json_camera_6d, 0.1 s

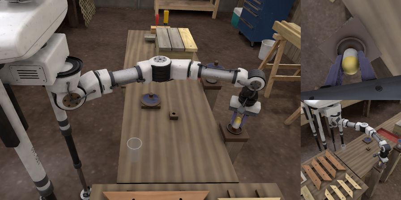R 379 100 914, -5 78 63, -93 -27 26, 28. Base. Camera 720, 5 -78 -63
{"arm": {"position": [0.379, 0.100, 0.914], "rotation": [-0.371, 0.572, -0.732, -0.928, -0.267, 0.262], "gripper": 0.028}, "base": [0.000, 0.000, 0.000]}

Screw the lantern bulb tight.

{"arm": {"position": [0.378, 0.101, 0.914], "rotation": [-0.773, 0.364, -0.519, -0.632, -0.510, 0.584], "gripper": 0.000}, "base": [0.000, 0.000, 0.000]}
